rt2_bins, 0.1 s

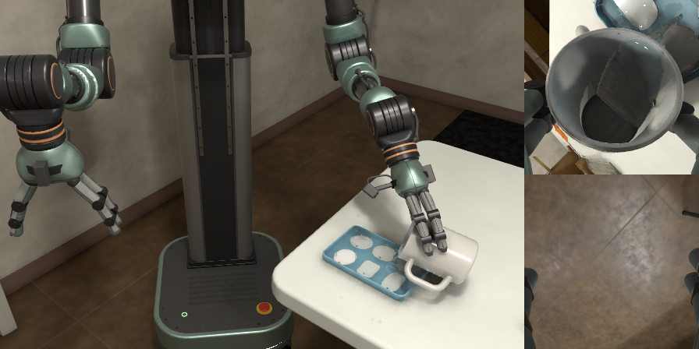R 544 -238 155, 0 0 -100, 0 100 0, 126, tips 0 -75 146, 12 74 147, -12 74 147. L 556 357 75, 68 19 -71, -73 26 -63, 72, tips 0 46 145, 12 -43 147, -12 -43 146. Camera 1181 -3 632, -84 9 -53, 11 99 0

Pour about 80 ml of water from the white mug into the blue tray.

0 128 128 128 128 128 128 0 128 128 128 128 128 128 128 128 128 130 131 128 115 135 128 139 128 128 128 128 128 128 128 128 128
